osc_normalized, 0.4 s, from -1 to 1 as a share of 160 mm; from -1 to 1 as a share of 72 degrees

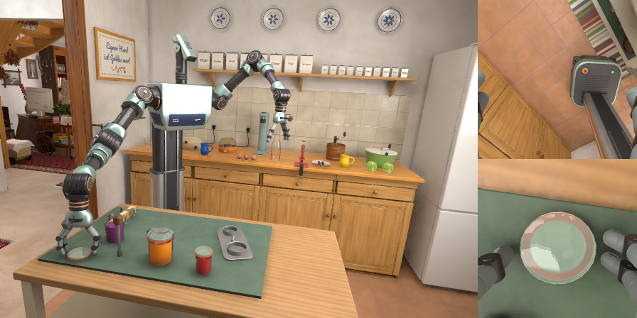R 487 -639 33, 10 -8 -99, -64 -77 0, 83, tips 0 -51 145, 12 50 146, -12 49 146. L 457 376 346, 0 0 -100, 0 -100 0, 126, tips 0 75 145, 12 -74 147, -12 -74 147. Base. Camera 1509 -834 604, -73 64 -24, 65 76 5

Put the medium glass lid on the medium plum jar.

[0.000, -0.001, -0.005, 0.000, 0.000, 0.000, -0.13, 0.000, 0.038, 0.001, 0.000, -0.040, 0.000, 0.000, -0.040, 0.000, 0.000, 0.000, 0.000, 0.000, 0.000, 0.000, -1.00, 0.000, 0.000, 0.000, 0.000, 0.000, 0.000, 0.000, 0.000, 0.000, 0.000, 0.000, 0.000]
